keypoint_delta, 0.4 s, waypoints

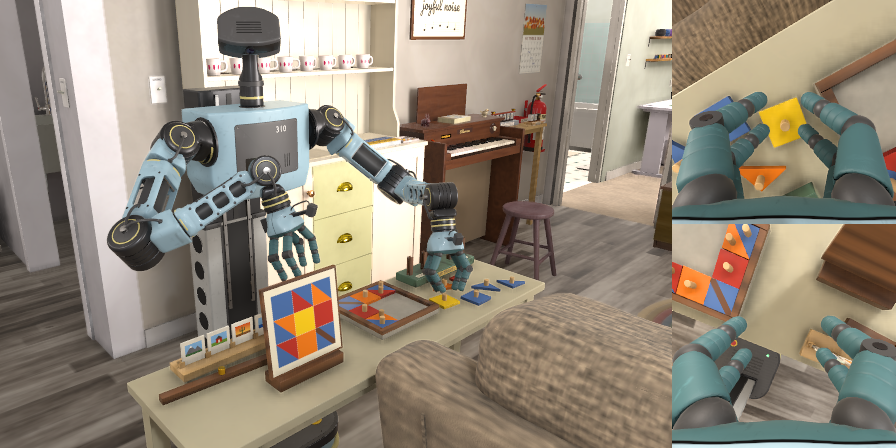R -81 473 1134, 33 93 -15, -43 0 -90, 69, tips 19 -43 131, 19 43 131, -19 43 131, -19 -43 131. L 273 574 1249, 8 93 -35, -98 0 -21, 31, tips 19 23 131, 19 -24 131, -19 -23 131, -19 23 131. Base. Camera 1407, 0 31 95, 100 0 0

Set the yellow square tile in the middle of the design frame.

R500500500502500504498500496i500500500m500501500r500500500 L498518500515501502487501496t500491500i500508500m500508500r500492500 B500500500
